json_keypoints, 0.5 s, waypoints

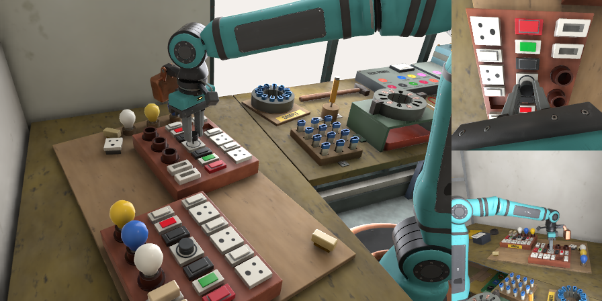R 615 -290 92, 0 0 -100, 84 55 0, 25. Base. Camera 747 477 568, -23 -80 -56, -97 26 3
{"arm": {"points": [615.1, -289.9, 211.6, 596.2, -302.4, 91.6, 634.2, -277.5, 91.6]}, "base": [0.0, 0.0, 0.000]}

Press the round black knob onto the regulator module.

{"arm": {"points": [614.9, -289.0, 203.4, 600.5, -298.7, 83.4, 629.5, -279.7, 83.5]}, "base": [-0.1, -0.2, 0.000]}
